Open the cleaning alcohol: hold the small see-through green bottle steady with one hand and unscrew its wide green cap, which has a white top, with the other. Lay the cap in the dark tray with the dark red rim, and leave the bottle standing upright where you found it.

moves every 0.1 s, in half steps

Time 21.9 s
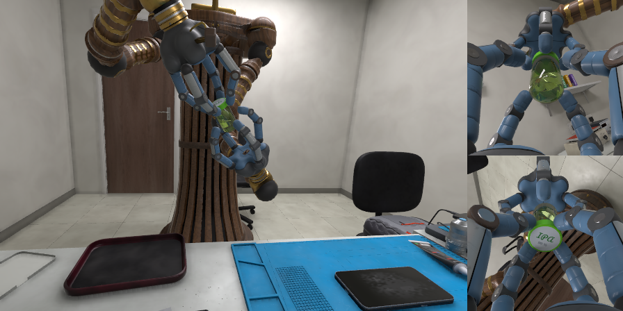C511 R490495382545578544411534531038t500471678i529500678m500529678r471500678e397463434 L497507389454423455443486581067t500544678i546500678m500457678r458500678e488510503

R503498505 Lt500501501i499500501m500497501r497500501
L502496503t500501500
Rm499480491r521503490
hold
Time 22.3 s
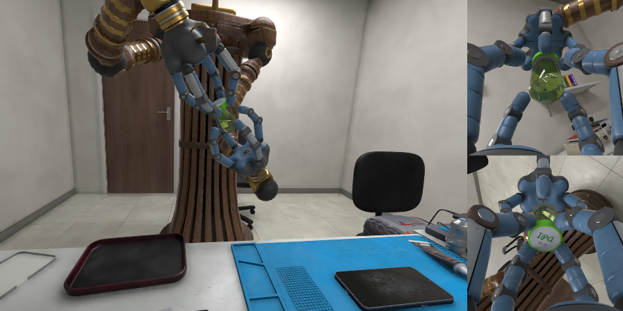C511 R490495383545578544411534531038t500471678i529500678m500529678r471500678e397463434 L497507389454424455443486581071t500546679i546500679m500455679r455500679e488510503

hold
hold
L502498503t500495500i495500500m500505500r505500500
hold
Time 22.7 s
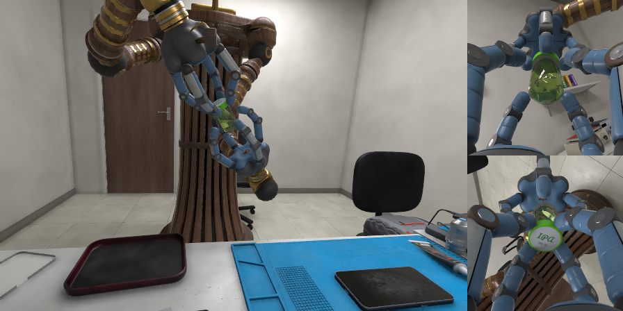C511 R490495383545578544411534531039t500471678i529500678m500529679r471500678e397463434 L497507389454424455443486581071t500546679i545500679m500455679r455500679e488510503

Li494500500m500505500r505500500
Lt500495500i494500500m500505500r505500500
Li495500500m500505500r505500500
Lt500495500i494500500m500505500r505500500
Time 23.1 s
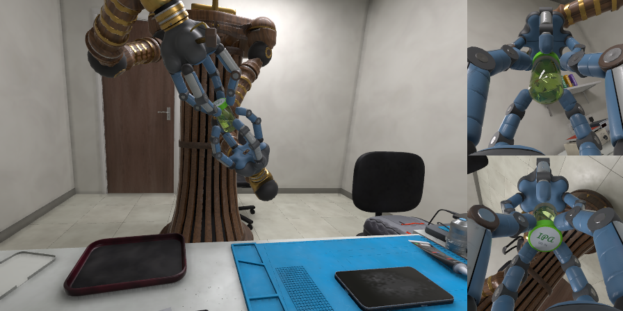C511 R490495383545578544411534531039t500471678i529500678m500529679r471500678e397463434 L497507389454424455443486581057t500538679i538500679m500462679r462500679e488510503

Lt500495500i494500500m500505500r505500500
Rm500479490r521502489 Lt500495500i494500500m500505500r505500500
Lt500495500i494500500m500505500r505500500
Lt500495500i494500500m500505500r505500500
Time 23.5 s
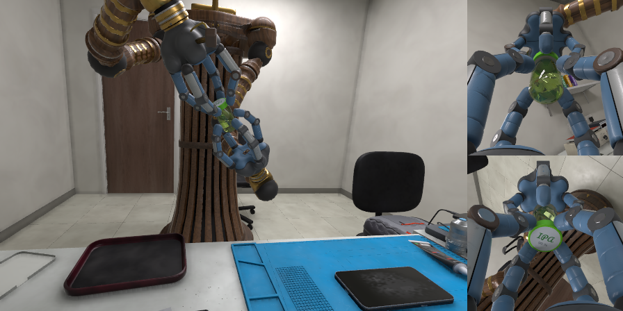C511 R490495383545578544411534531038t500471678i529500678m500529679r471500678e397463434 L497507389454424455443486581047t500533679i532500679m500467679r467500679e488510503

Lt500495500i494500500m500505500r505500500
Lt500495500i494500500m500505500r501500500
R502498503 Lt500498500i499500499m500506500r500500499
Lt500494497i489500494m500510495r512500495
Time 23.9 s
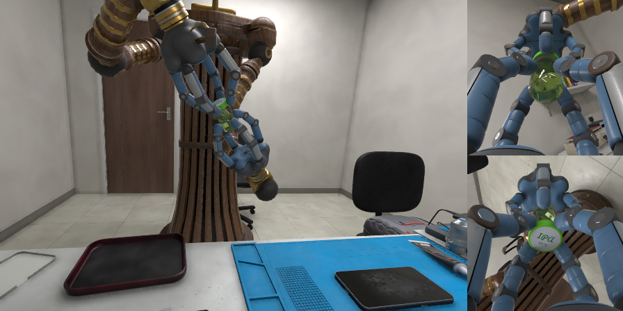C511 R490495383545578544411534531038t500471677i529500678m500529679r471500678e397463434 L497507389454424455443486581038t500529679i527500680m500471680r469500680e488510503

Lt500488493i481500489m500518490r521500490
Lt500487493i479500489m500519489r523500489
Lr521500490
hold
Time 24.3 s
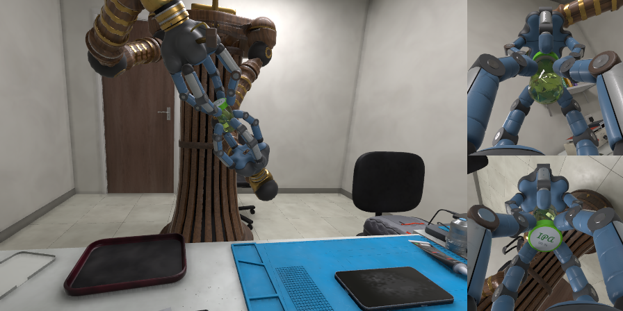C511 R490495383545578544411534531038t500471678i529500678m500529679r471500678e397463434 L497507389454424455443486581035t500527678i526500679m500473678r471500679e488510503

hold
R501498502494490494500t500516492i474499486m499474486r525502486
R501498502487478487500t500517492m499473486r526502486
R501498502483472485500i473498485r527502485 Lt500487493i479500489m499520489r521500489
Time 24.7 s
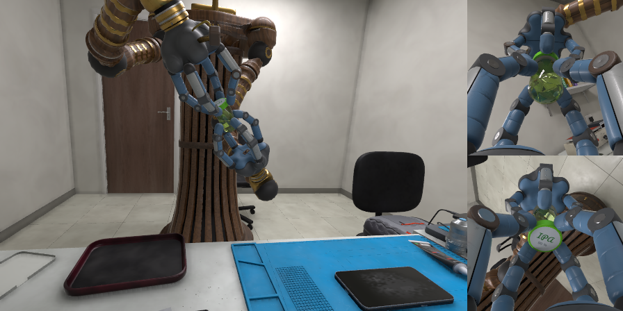C511 R490495383545578544411539523038t500471678i528501678m499529679r471499678e397463434 L497507389454424455443486581035t500528678i526501679m501473678r471499679e488510503

R502496503481468481500r527503485 Lt500485492i476499487m498522488r524501488
R502496503477464479500t500517491m502474485r527505485 Lt500483491i473498485m496525486r526502486
R501498502473458477500 Lt500482490i472497484m494526485r526504486
R499498503471450473500i474494486m505474486r527507485 Li472494485r526506486
